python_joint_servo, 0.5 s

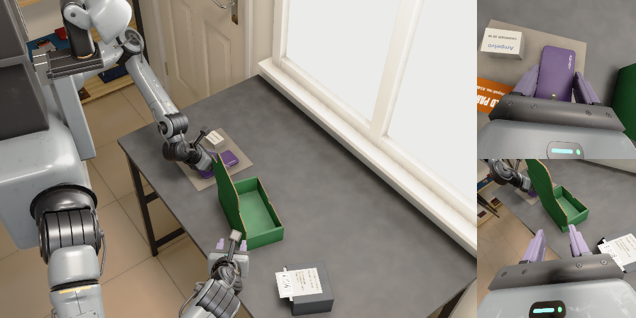R joints -15 62 6 131 -51 5 -126, 387 -200 988, 36 77 -53, 90 -43 0, 46. L joints 74 47 -121 112 -24 -67 -38, 490 248 807, 69 18 -70, 25 -97 0, 67. Torso joints 426. Base. Camera 169 -895 2111, 22 64 -74, 94 -34 -1
right.servo_j([-0.263, 1.089, 0.100, 2.289, -0.887, 0.093, -2.207])
right.gripper.move(0.046)
left.servo_j([1.290, 0.818, -2.107, 1.954, -0.420, -1.163, -0.661])
left.gripper.move(0.067)
torso.move(0.426)
base.move(0.000, 0.000, 0.000)

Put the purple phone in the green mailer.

right.servo_j([-0.264, 1.089, 0.101, 2.289, -0.887, 0.093, -2.208])
left.servo_j([1.451, 0.938, -2.119, 2.087, -0.403, -1.012, -0.870])
left.gripper.move(0.057)
